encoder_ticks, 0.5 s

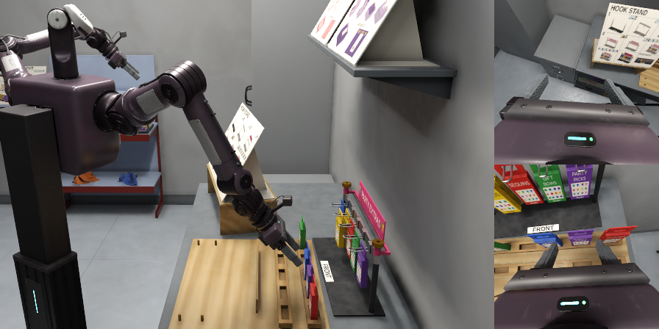R joints 32 123 -105 106 7 -18 137, 163 -724 142, 31 -57 -76, -87 -48 0, 74. L joints 143 58 -121 96 -53 31 97, 586 220 511, 48 -50 -72, -72 -69 0, 110. Torso joints 850. Base. Camera -929 -1208 827, 81 48 -33, 51 -86 0
2411,3449,858,3258,2132,1840,3603,74,3677,2712,666,3145,1440,2405,3151,110,850,0,0,2048

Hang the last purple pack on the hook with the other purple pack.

2410,3445,832,3253,2160,1844,3597,74,3677,2712,666,3145,1440,2405,3150,110,850,0,0,2048
